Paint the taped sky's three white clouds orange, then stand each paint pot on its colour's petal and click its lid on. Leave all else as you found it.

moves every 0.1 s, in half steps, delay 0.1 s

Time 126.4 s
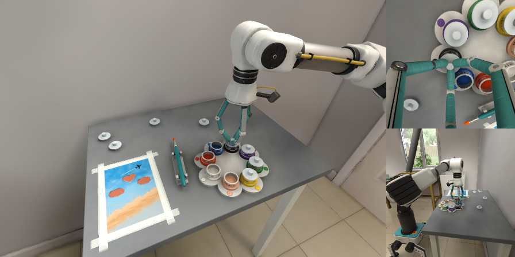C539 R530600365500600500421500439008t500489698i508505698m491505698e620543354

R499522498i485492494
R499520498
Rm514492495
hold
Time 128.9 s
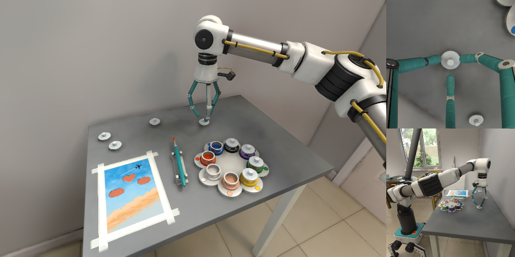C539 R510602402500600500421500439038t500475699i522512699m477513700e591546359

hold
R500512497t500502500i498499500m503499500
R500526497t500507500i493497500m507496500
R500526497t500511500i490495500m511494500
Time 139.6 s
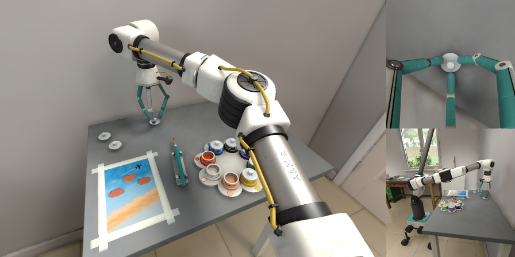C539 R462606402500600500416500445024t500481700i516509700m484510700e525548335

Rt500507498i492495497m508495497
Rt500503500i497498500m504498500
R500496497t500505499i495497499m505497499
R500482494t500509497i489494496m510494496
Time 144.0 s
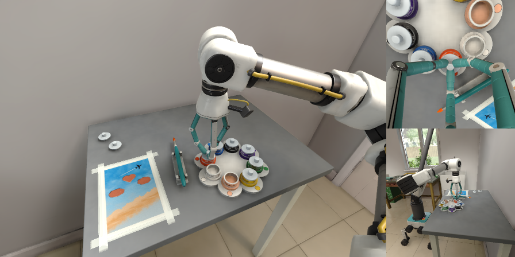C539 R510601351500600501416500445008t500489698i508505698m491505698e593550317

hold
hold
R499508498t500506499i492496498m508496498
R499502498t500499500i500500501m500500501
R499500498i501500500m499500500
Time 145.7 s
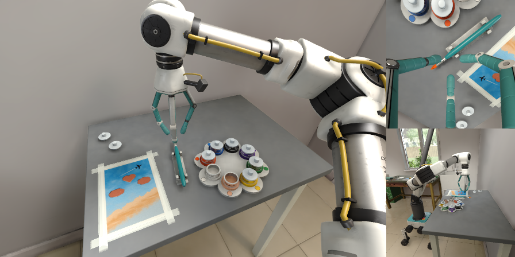C539 R483590360501600499417500445038t500475699i522513699m478513699e566539328

R370506540
R371504541
R371502538e365504507
R371506538e356506499
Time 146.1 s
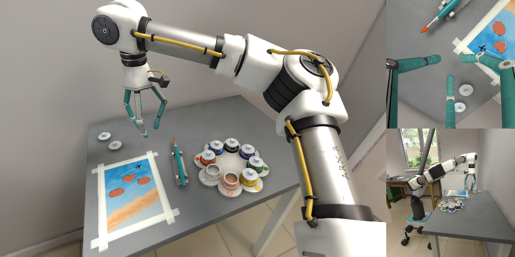C539 R461591367501600499416500445039t500474699i522513699m478513699e543538332

R371506538e348510490
R371508538e337520481
R373512540e329526466
R384526535e334534457
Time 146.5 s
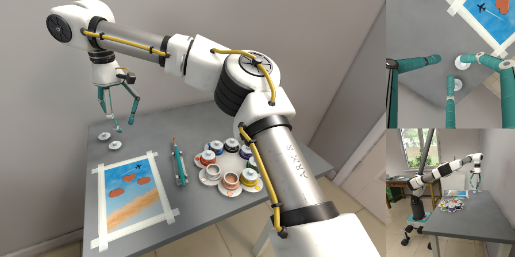C539 R437592375501600499417500445039t500474699i522513699m478513699e511539329

R405542528
R436550519
R467548508
R489532502
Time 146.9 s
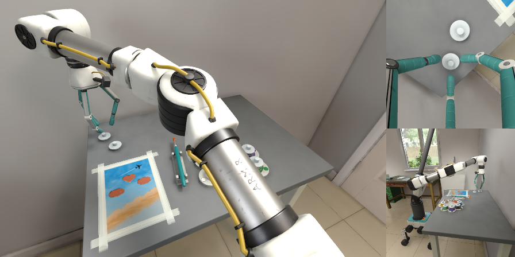C539 R421599380501600499417500445039t500474699i522513699m478513699e492545323

hold
hold
hold
R502514496t500502500i498499500m502499500
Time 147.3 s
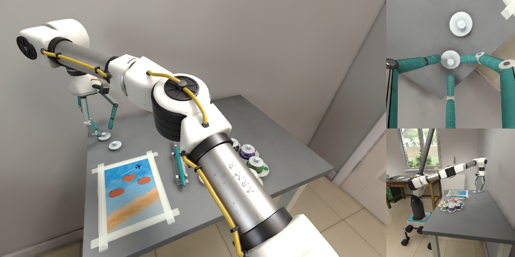C539 R420602380500600500417500445039t500474699i522513699m478513699e493546324

R502528496500502500500t500508500i493496500m507496500
R502528496t500511500i490494500m510495500
Rt500511500i490494500m510495500
Rt500501500i499499500m501500500
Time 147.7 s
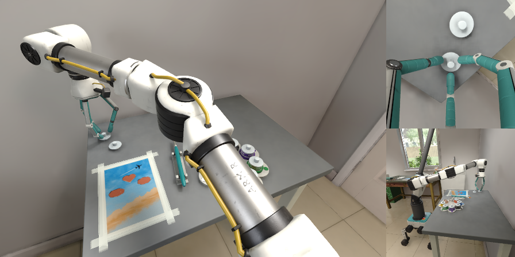C539 R421606380500600500416500446021t500483699i515508699m485508699e494548326

Rt500505499i494496498m506496498
Rt500502500i499499500m501499500
R500496494t500504501i497498501m503498501
R503482495t500501500i499500500m500500501
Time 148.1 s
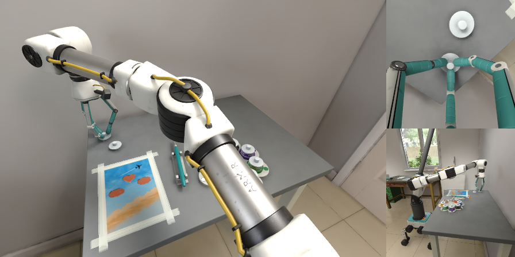C539 R420606380500600500416500446012t500487699i510506698m490506698e495548326

R506462492t500505498i493496497m507496497
R527438485t500510495i487492494m514492493
R550422472t500512495i485491494m516491493e563456511
R583428459i486492494m514492494
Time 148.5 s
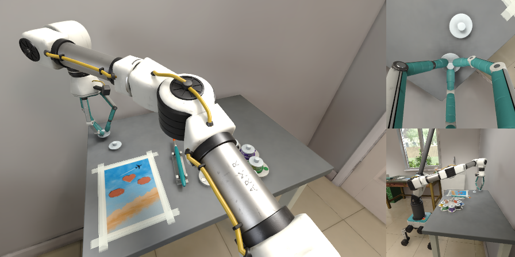C539 R422600379500600500416500446009t500489698i509505698m491506698e499543326

R608446448t500510496m514491494
R624470439
R630484436e660486522
R632488435
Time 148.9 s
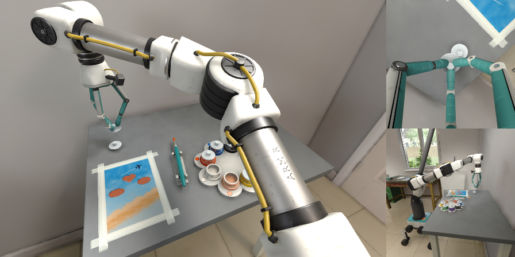C539 R440592371500600501416500446008t500489698i509505698m491506698e526538332

R629490435
R629490435
R630492436e634508486
R630490436e632508477
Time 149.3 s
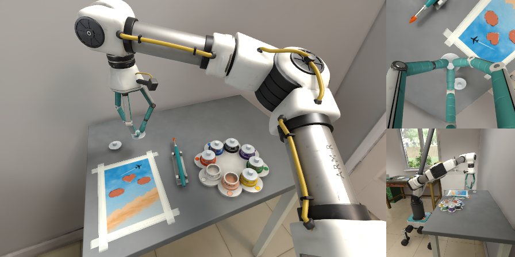C539 R460591362499600501416500446008t500489698i509505698m491505698e545537332

R629490435e631508470
R629492435
R629492438
R629490438
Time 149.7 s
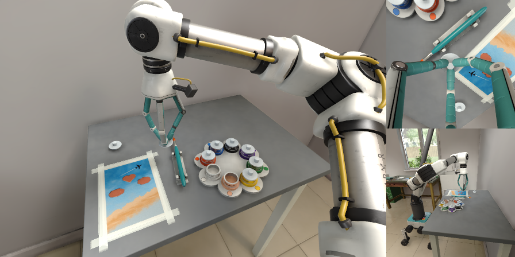C539 R482589352499600501416500446008t500489698i509505698m491505698e568538327

R627492436
R619512441e607536446
R604530449
R572546464
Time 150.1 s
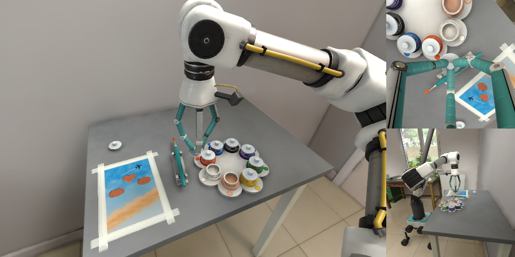C539 R506590341499600501416500446008t500489698i509505698m491505698e593544316

R538546477i486493495
R514532488
hold
hold
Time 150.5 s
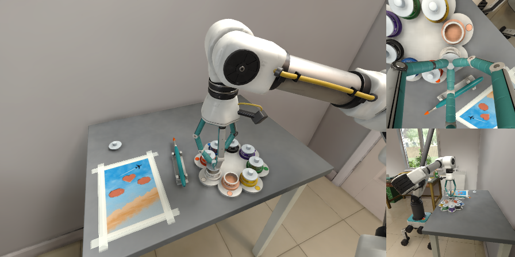C539 R513597338500600500416500446008t500490698i509505698m491505698e598548313

R499500498
hold
R499498498
R499498498
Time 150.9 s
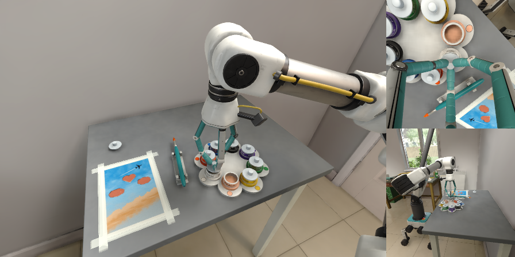C539 R513597338500600500416500446008t500490698i509505699m491505698e598549313

R497502497
R497508497
R497512497
R500514497
R500516497
